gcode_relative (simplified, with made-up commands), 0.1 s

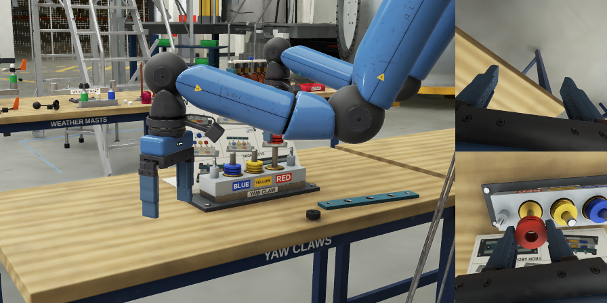R 555 -192 159, 0 0 -100, 38 93 0, 44. L 490 408 149, 0 0 -100, 0 100 0, 94. Base. Camera -67 1210 463, 47 -85 -22, -88 -48 1

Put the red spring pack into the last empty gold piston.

T1 G91 G1 X0.0 Y-0.2 Z-3.0 A0.0 B0.0 C0.0 S33.9
